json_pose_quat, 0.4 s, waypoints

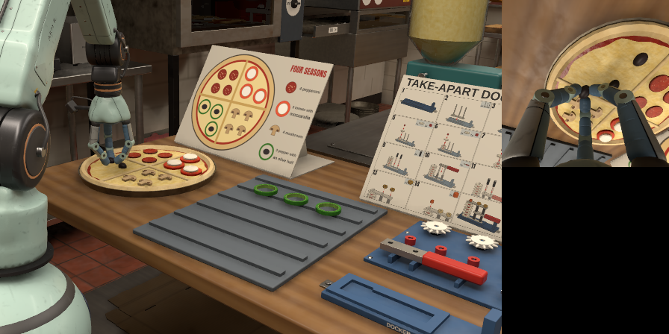R 376 292 58, 0 0 -100, 100 5 0, 13, tips 0 -15 146, 12 8 146, -12 6 145. Base. Camera -391 -812 500, 71 62 -33, 67 -74 3
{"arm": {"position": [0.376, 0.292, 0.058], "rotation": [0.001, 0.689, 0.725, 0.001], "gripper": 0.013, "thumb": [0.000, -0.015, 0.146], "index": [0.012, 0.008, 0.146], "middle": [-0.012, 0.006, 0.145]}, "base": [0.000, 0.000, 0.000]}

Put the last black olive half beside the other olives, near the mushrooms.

{"arm": {"position": [0.366, 0.311, 0.034], "rotation": [-0.003, 0.692, 0.722, 0.005], "gripper": 0.001, "thumb": [0.000, -0.008, 0.144], "index": [0.006, 0.001, 0.142], "middle": [-0.006, 0.002, 0.143]}}
